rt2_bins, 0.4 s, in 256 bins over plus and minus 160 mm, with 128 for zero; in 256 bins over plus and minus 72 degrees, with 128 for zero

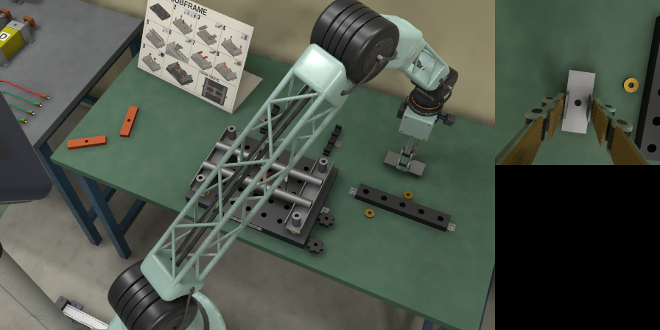R 653 -595 50, 0 0 -100, -93 36 0, 48. Base. Camera -335 -282 1368, 57 10 -82, 12 -99 -4

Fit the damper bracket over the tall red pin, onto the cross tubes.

0 128 128 128 128 128 128 208 128 128 128
